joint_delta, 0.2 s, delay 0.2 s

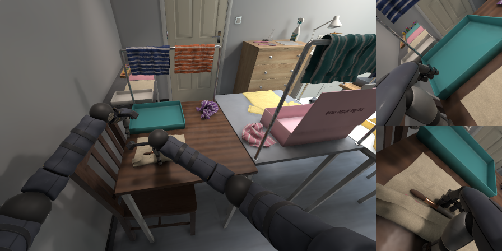R joints 48 -1 -53 76 11 -82 48, 608 54 797, -3 0 -100, 100 6 -3, 81, tips 15 -1 125, 21 95 126, 4 96 125, -13 94 122, -28 95 107. L joints 55 25 -40 77 33 -66 21, 726 177 896, 18 -3 -98, -97 16 -18, 96, tips 15 13 123, 21 -106 124, 4 -107 125, -13 -107 122, -28 -105 102. Torso joints 637. Base. Head -9 40. Camera 135 -13 1359, 76 -12 -64, -16 -99 0

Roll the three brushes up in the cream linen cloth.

R517493501471522501492493t500504500i500496500m500494500r500494500l500495502 Lt500500500i500500500m500500500r500499500l500500500
